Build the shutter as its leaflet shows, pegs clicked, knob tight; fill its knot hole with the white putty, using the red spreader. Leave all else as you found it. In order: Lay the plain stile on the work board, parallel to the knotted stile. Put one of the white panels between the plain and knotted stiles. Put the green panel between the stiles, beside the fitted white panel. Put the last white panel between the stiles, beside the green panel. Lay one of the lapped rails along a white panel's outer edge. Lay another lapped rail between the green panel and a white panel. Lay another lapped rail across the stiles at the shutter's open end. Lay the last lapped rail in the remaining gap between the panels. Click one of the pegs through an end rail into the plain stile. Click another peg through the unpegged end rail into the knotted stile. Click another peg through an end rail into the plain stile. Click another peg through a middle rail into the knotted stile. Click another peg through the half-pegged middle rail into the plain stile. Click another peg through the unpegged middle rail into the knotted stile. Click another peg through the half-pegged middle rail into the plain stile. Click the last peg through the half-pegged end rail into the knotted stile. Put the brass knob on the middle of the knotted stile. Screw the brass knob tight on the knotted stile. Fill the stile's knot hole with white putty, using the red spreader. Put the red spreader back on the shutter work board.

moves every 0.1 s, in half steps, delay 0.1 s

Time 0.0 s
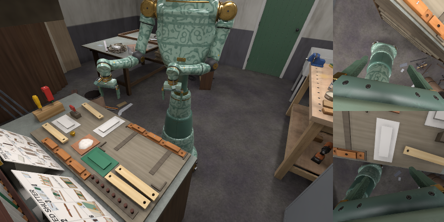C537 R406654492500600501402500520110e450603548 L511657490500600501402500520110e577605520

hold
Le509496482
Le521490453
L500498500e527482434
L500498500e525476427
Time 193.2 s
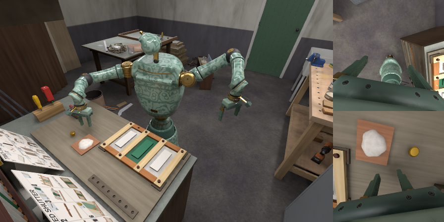C537 R369683450499600493402501521047e355638525 L593655441499600500410499457110e606586511

R409510479510516499500
R415514479506512500500
R443516485503506501500
R468516491
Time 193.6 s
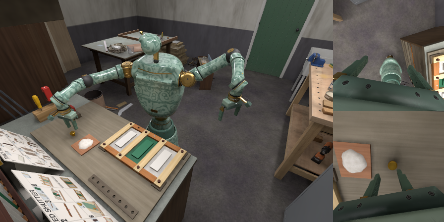C537 R350686446501600500405501532047e358638518 L593655441499600500410499457110e606586511

R488510495
hold
hold
hold
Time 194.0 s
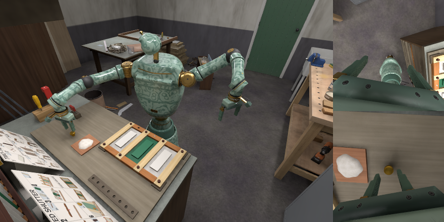C537 R347688445501600500405500532047e359639517 L593655441499600500410499457110e606586511

R501504502
R501512502
R501522502498502501500
R501528502
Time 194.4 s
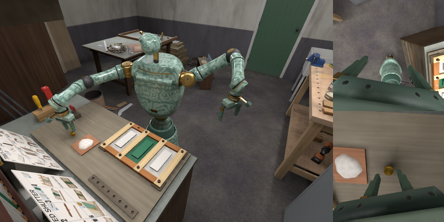C537 R347690446500600500405500532047e359639517 L593655441499600500410499457110e606586511

R501532502
R500530500
R500524500
R500514500
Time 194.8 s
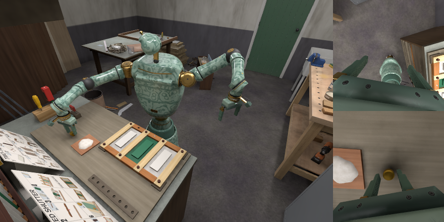C537 R347697446500600499406500533047e359643517 L593655441499600500410499457110e606586511

R501506502
hold
hold
R500498500501500502475
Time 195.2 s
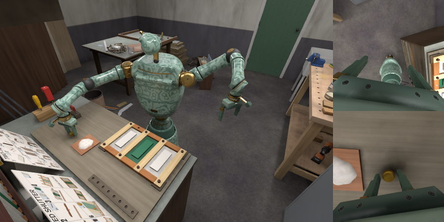C537 R347698446500600499406500533047e359644518 L593655441499600500410499457110e606586511

hold
hold
hold
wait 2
R500484500
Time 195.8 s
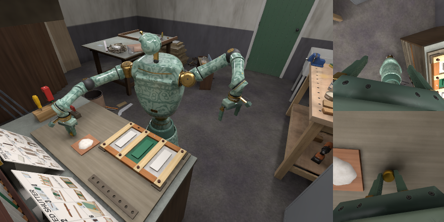C537 R347698446499600500406499533031e359644517 L593655441499600500410499457110e606586511

R503468501
R521454501500498500500
R544448500500494500500
R573456499500486500500
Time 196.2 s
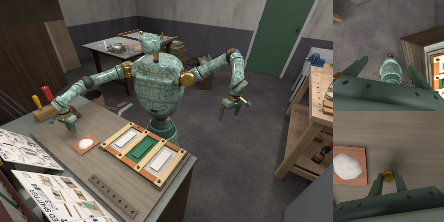C537 R352689446499600499405499531031e359640518 L593655441499600500410499457110e606586511

R598470498501480497500
R606484497501474497500
R610490496502468499500
R608492497502464499500
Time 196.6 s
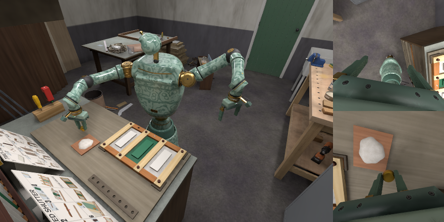C537 R371685445499600499401499515031e359638517 L593655441499600500410499457110e606586511

R608496497499466498500
R608498497500466500500e526510464
R609496498502466499500
R608496497502466499500
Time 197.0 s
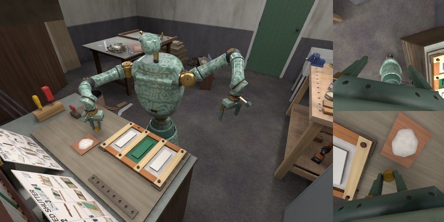C537 R398684443499600500401499485031e365639507 L593655441499600500410499457110e606586511

R606496497500466500500
R606496497499466498500
R606496497499466498500
R606496497500466500500e557506450
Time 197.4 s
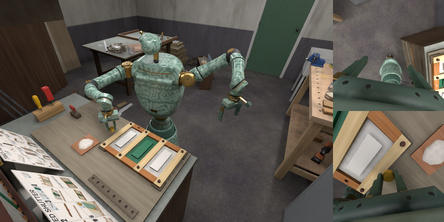C537 R419683442500600500407500463031e372639499 L593655441499600500410499457110e606586511

R606496497500468500500
R606498497500468500500
R606496497500466500500
R606496497500466500500
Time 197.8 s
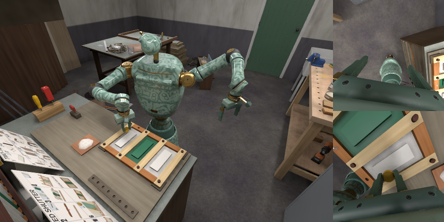C537 R443683441499600500420499441031e386639488 L593655441499600500410499457110e606587511

R606498497499466498500e582512467
R604500498499468498500e588514472
R606502497500472500500e594506474
R602506497498480501500e591506481
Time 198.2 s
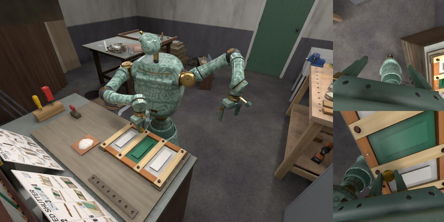C537 R467683440500600501437500422031e405640480 L593655441499600500410499457110e606586511

R591512496497486499500
R563518499
R527520500
R508514499
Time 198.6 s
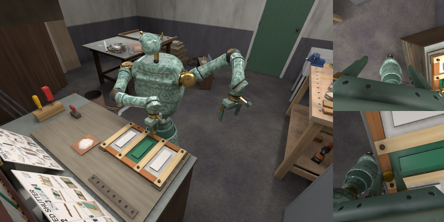C537 R484687439500600500444500417031e423642477 L594655441499600500410499457110e606586511

R500504500500500500500
hold
hold
hold
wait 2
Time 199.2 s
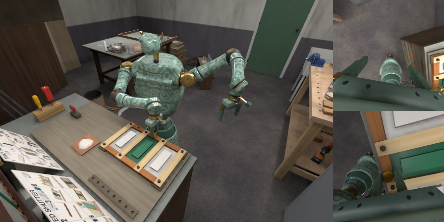C537 R484687439500600500444500417031e423643477 L593655441499600500410499457110e606586511

hold
R499500503
R499504504
R501506504501500497500
R501506504
R501508502
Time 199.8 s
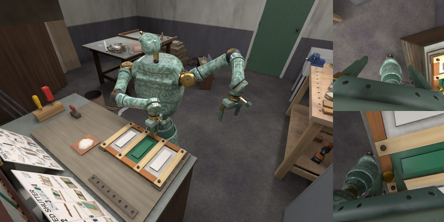C537 R484689440501600501444501417031e423644477 L593655441499600500410499457110e606586511

R501508502
R501508502
R501508502
hold
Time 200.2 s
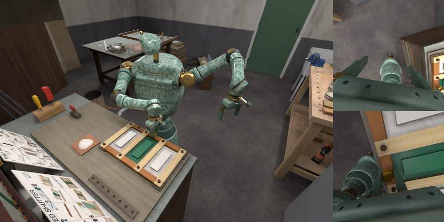C537 R484690440501600501444501417031e423645478 L593655441499600500410499457110e606586511

hold
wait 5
R500498500502536499500
R500498500502574499500
R500498500500588500500
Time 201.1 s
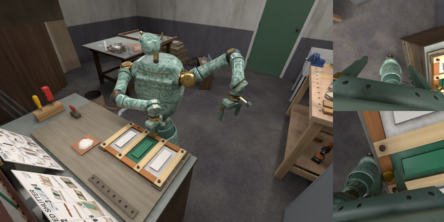C537 R484691440501600501430501429031e422643477 L593655441499600500410499457110e606586511

R500498500500588500500
R500498500502588499500e496482499
R501498502500590500500
R501498502500588500500
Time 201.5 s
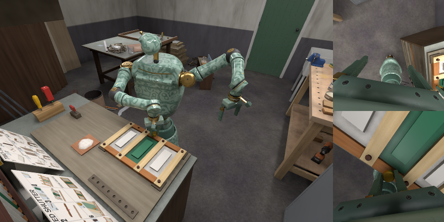C537 R484691440501600501402501481031e422639477 L593655441499600500410499457110e606586511

R501498502500588500500
R501498502500588500500
R501498502500580500500
R503498501500550500500
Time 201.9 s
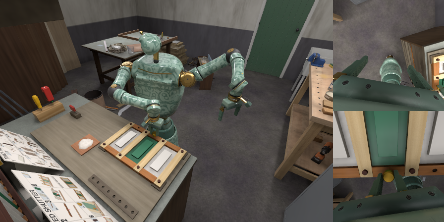C537 R484691440501600501415500553031e421632476 L593655441499600500410499457110e606586511

R502498499500518500500
hold
hold
R503500501500500500511
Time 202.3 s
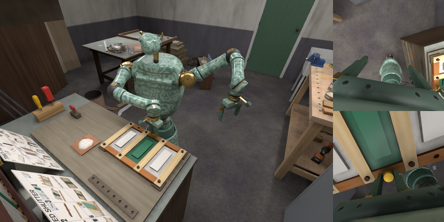C537 R484691440501600501424500565031e421631476 L593655441499600500410499457110e606586511

hold
R500498500500498500500
hold
R498500501500474500500
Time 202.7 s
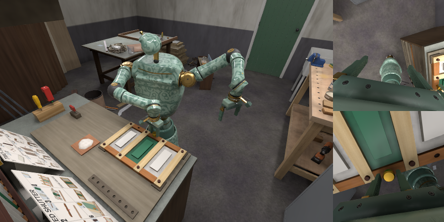C537 R484691440501600501424500565042e421631476 L594655441499600500410499457110e606586511

R500500500500430500500
R500498500500402500500e499536503
R501500502500392500500
R498500501500390500500
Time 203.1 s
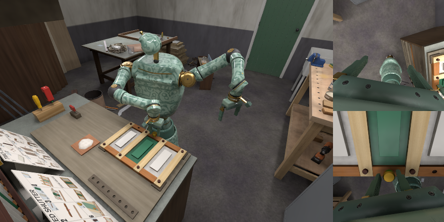C537 R484691440501600501403501526042e421635476 L593655441499600500410499457110e606586511

R501498502500390500500
R501500502499392498500
R500500500497392499500
R500500500498390501500e508534506
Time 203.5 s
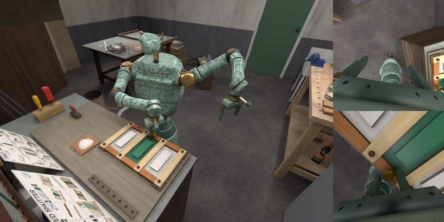C537 R484691440501600501422502437042e422644477 L593655441499600500410499457110e606586511

R501500502498392501500
R501500502500390500500
R500498500500392500500
R500498500498394501500e515530508
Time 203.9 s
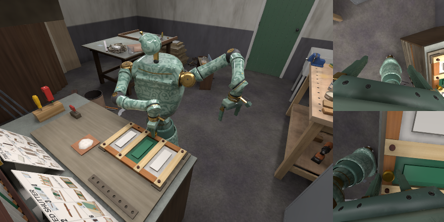C537 R484691440501600501484501401042e424649478 L593655441499600500410499457110e606587511

R501500502498392501500
R501500502498390501500e505512503
R501500502500392500500e497496499
R498500501500392500500e497494499
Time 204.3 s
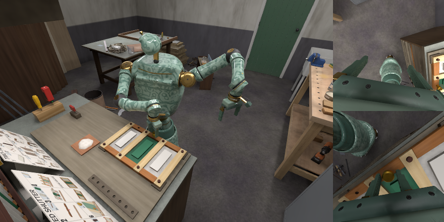C537 R484691440501600501570500428042e426653479 L593655441499600500410499457110e606587511

R498498501500390500500e500498500
R500498500498392501500e500498500
R501500502499392498500
R501500502500392500500e498500501
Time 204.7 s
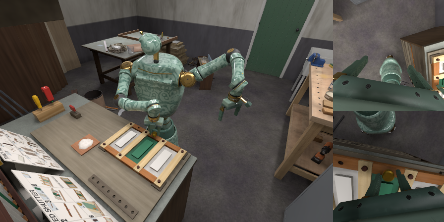C537 R484691440501600501600499493042e426653479 L593655441499600500410499457110e606586511

R500500500500392500500e497496499
R500498500500392500500e500500500
R501498502499390498500e498500501
R500498500499392498500
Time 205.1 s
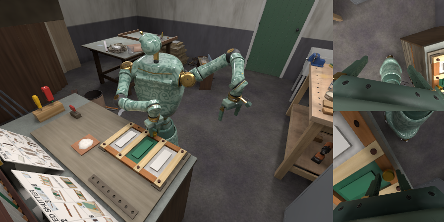C537 R484691440501600501565499576042e426653479 L593655441499600500410499457110e606586511

R498500501500392500500
R501500502500418500500
R500498500498462501500
R500500500500490500500
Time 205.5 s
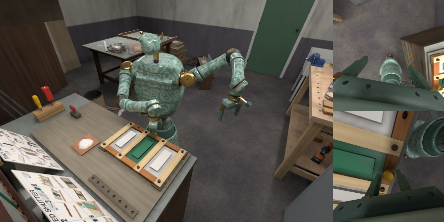C537 R484691440501600501505499600042e427656480 L593655441499600500410499457110e606586511

hold
R499500503500502500480
R499498503
R500498500
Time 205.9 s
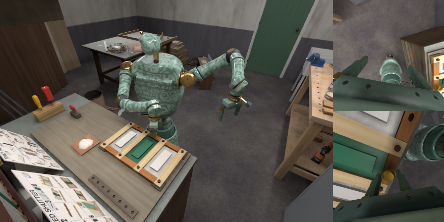C537 R484691440501600501501499600042e427656480 L593655441499600500410499457110e606586511

hold
hold
hold
hold
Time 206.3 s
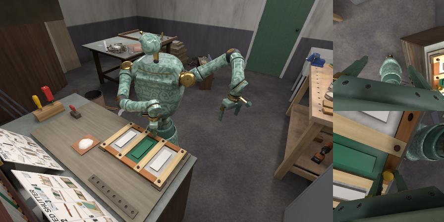C537 R484691440501600501501499600031e428656480 L593655441499600500410499457110e606586511

hold
R498498501500524500500
R498500501500568500500
R498500501500598500500
R498500501500608500500
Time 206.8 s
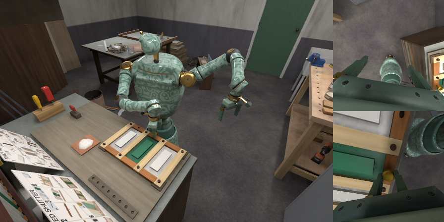C537 R484691440501600501525499597031e426654480 L593655441499600500410499457110e606586511

R499500503500610500500
R499500503500610500500
R499500503502610499500
R499500503502608499500
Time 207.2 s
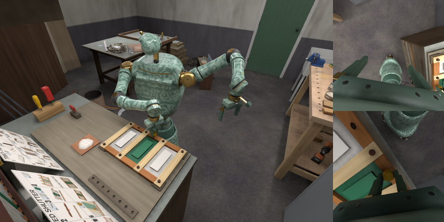C537 R484691440501600500593499537031e423646478 L593655441499600500410499457110e606586511

R501500502502608499500e494476496
R501500502502608499500
R501500502500608500500
R501500502500608500500
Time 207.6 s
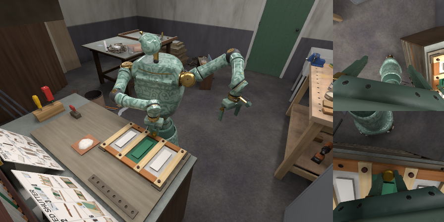C537 R484691440501600500590499457031e421640477 L593655441499600500410499457110e606587511

R501500502502610499500
R501500502502608499500
R503500501500608500500
R503500501500608500500
